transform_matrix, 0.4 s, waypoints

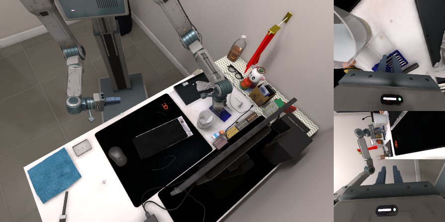R 433 10 885, -9 96 -28, 0 -28 -96, 20. L 546 541 795, 3 6 -100, -96 29 -1, 15. Camera 952 102 1720, -43 16 -89, 23 97 6
right matrix: 0.995 -0.005 -0.095 0.433 0.090 -0.278 0.956 0.010 -0.031 -0.961 -0.276 0.885; gripper: 0.020
left matrix: -0.291 -0.956 0.030 0.546 -0.955 0.293 0.055 0.541 -0.062 -0.012 -0.998 0.795; gripper: 0.015

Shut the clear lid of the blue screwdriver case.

right matrix: 0.996 -0.004 -0.095 0.433 0.090 -0.277 0.957 0.010 -0.030 -0.961 -0.275 0.885
left matrix: 0.194 -0.981 0.001 0.538 -0.980 -0.194 0.049 0.519 -0.048 -0.011 -0.999 0.799
